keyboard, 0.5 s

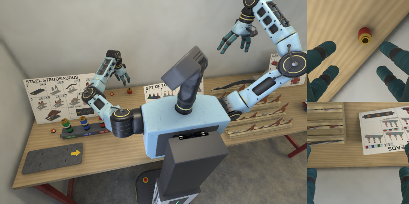R 419 390 740, 0 100 0, -98 0 -20, 112, tips 19 -66 131, 19 66 131, -19 66 131, -19 -66 131. L -178 749 891, 17 98 13, -67 1 74, 52, tips 18 34 131, 19 -34 131, -19 -34 131, -19 34 131. Base. Camera 922, 3 74 68, 100 -5 0

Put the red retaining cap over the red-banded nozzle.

R> d1 L> d26 f75 w49 i2 q23 l2
